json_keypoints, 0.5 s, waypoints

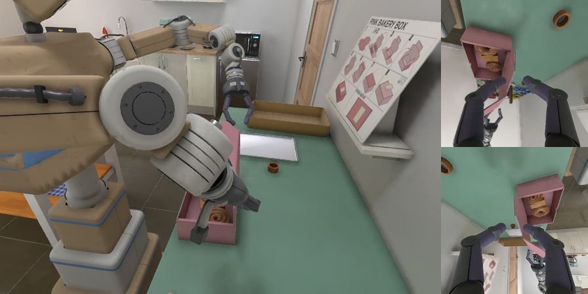R 511 -212 247, 17 57 -81, -95 31 2, 30, tips 0 -23 146, 0 23 147. L 508 196 232, 19 -55 -81, 95 32 0, 30, tips 0 23 146, 0 -23 147. Base. Camera 523 -550 573, -9 85 -52, 99 12 2
{"right": {"points": [490.9, -280.2, 343.9, 535.1, -219.7, 246.9, 487.7, -204.4, 247.7], "thumb": [0.0, -23.4, 145.8], "index": [0.0, 23.0, 146.6]}, "left": {"points": [485.2, 262.6, 329.0, 531.4, 204.1, 231.6, 484.4, 188.0, 231.7], "thumb": [0.0, 23.5, 146.2], "index": [0.0, -22.7, 146.7]}, "base": [0.0, 0.0, 0.000]}

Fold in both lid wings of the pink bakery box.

{"right": {"points": [491.2, -270.0, 327.9, 536.1, -209.6, 231.1, 488.2, -194.2, 231.5], "thumb": [0.0, -23.6, 145.6], "index": [0.0, 23.4, 146.7]}, "left": {"points": [484.9, 262.6, 328.8, 531.1, 204.3, 231.5, 484.7, 187.9, 231.8], "thumb": [0.0, 23.6, 146.2], "index": [0.0, -23.0, 146.8]}}
